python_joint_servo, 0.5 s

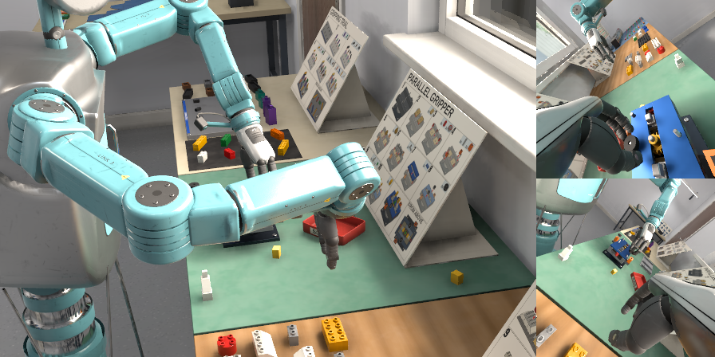R joints 82 58 -69 78 115 -81 -73, 524 -319 133, 0 0 -100, 2 100 0, 18, tips 15 24 124, 15 70 126, 6 43 74. L joints 114 32 -124 115 65 -25 34, 457 34 92, 2 -4 -100, -42 90 -4, 30, tips 15 -24 125, 24 -70 126, 6 -69 125. Torso joints 233. Base. Camera 305 -1354 773, 11 90 -42, 99 -15 -6
right.servo_j([1.437, 1.017, -1.210, 1.364, 2.003, -1.411, -1.276])
right.gripper.move(0.018)
right.move_thumb(0.015, 0.024, 0.124)
right.move_index(0.015, 0.070, 0.126)
right.move_middle(0.006, 0.043, 0.074)
left.servo_j([1.996, 0.553, -2.158, 2.014, 1.139, -0.433, 0.598])
left.gripper.move(0.030)
left.move_thumb(0.015, -0.024, 0.125)
left.move_index(0.024, -0.070, 0.126)
left.move_middle(0.006, -0.069, 0.125)
torso.move(0.233)
base.move(0.000, 0.000, 0.000)

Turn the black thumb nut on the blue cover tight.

right.servo_j([1.440, 1.019, -1.209, 1.366, 2.004, -1.413, -1.275])
right.move_thumb(0.015, 0.023, 0.124)
right.move_middle(0.006, 0.044, 0.074)
left.servo_j([1.757, 0.529, -1.882, 2.172, 0.673, -1.123, 1.420])
torso.move(0.232)
